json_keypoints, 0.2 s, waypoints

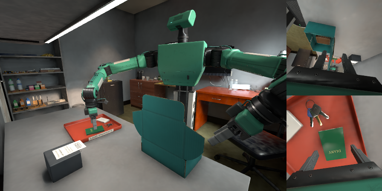R 576 -419 52, -1 0 -100, 53 85 -1, 93. L 691 269 216, -16 -63 -76, 97 -25 0, 44. Base. Camera 1099 256 429, -84 -48 -23, -49 87 -2
{"right": {"points": [578.0, -418.7, 172.4, 546.6, -467.2, 52.9, 606.4, -370.9, 52.0]}, "left": {"points": [710.5, 344.2, 307.7, 722.1, 260.9, 216.2, 659.7, 277.2, 216.2]}, "base": [0.0, 0.0, 0.000]}

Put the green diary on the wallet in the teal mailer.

{"right": {"points": [575.8, -419.3, 143.7, 544.8, -468.0, 24.2, 603.8, -371.2, 23.2]}, "left": {"points": [710.8, 343.8, 307.7, 722.3, 260.6, 216.1, 659.9, 276.9, 216.2]}}
